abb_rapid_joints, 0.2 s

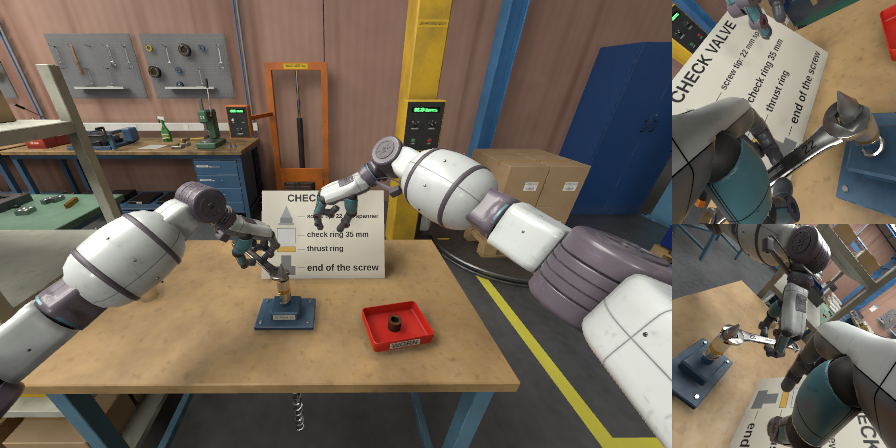R joints 108 13 -72 56 114 -69 -70, 878 125 231, 15 22 -96, -23 96 18, 21, tips 21 30 153, 22 87 155, 9 54 93. L joints 73 49 -35 95 64 -75 -12, 807 328 132, 6 11 -99, -79 61 2, 6, tips 25 -39 132, 26 -77 135, 9 -55 79. Torso joints 463. Base. Camera 215 13 591, 88 13 -47, 14 -99 0
T_ROB_R: MoveAbsJ [108.0,13.2,-71.8,56.0,113.6,-69.1,-69.5], vmax, fine, tool0;
T_ROB_R: g_MoveTo 20.6;
T_ROB_R: Set_thumb [21.0,29.6,153.1];
T_ROB_R: Set_index [22.3,86.8,154.7];
T_ROB_R: Set_middle [8.7,54.3,92.9];
T_ROB_L: MoveAbsJ [73.3,49.0,-34.8,94.9,64.3,-74.8,-12.3], vmax, fine, tool0;
T_ROB_L: g_MoveTo 6.4;
T_ROB_L: Set_thumb [25.0,-39.4,132.3];
T_ROB_L: Set_index [26.4,-77.0,134.7];
T_ROB_L: Set_middle [8.7,-55.3,78.8];
Set_torso [463.4];
Set_base [0.0,0.0,0.0];

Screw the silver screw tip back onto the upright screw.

T_ROB_R: g_MoveTo 20.8;
T_ROB_R: Set_thumb [20.9,29.3,153.2];
T_ROB_R: Set_index [22.1,86.9,154.7];
T_ROB_R: Set_middle [8.6,54.3,93.1];
T_ROB_L: MoveAbsJ [73.4,49.0,-34.6,94.2,64.7,-74.8,-13.0], vmax, fine, tool0;
T_ROB_L: g_MoveTo 0.0;
T_ROB_L: Set_thumb [25.8,-48.8,128.1];
T_ROB_L: Set_index [27.7,-68.9,131.3];
T_ROB_L: Set_middle [8.6,-55.3,78.7];
Set_base [0.1,-0.1,0.0];
